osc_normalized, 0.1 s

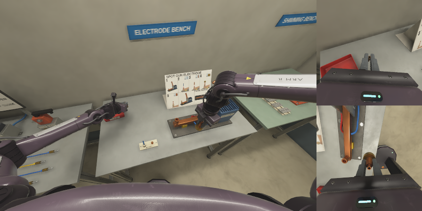R 438 -225 251, 1 -1 -100, -87 -49 0, 19. L 641 264 173, 81 -14 -57, -20 -98 -3, 6. Base. Head 2 50. Camera 134 3 765, 64 2 -77, 3 -100 0

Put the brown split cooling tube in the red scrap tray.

[0.000, 0.000, 0.000, 0.000, 0.000, 0.000, 0.99, 0.038, 0.147, -0.020, -0.012, -0.023, 0.059, 1.00, 0.000, 0.000, 0.000, 0.000, 0.000]
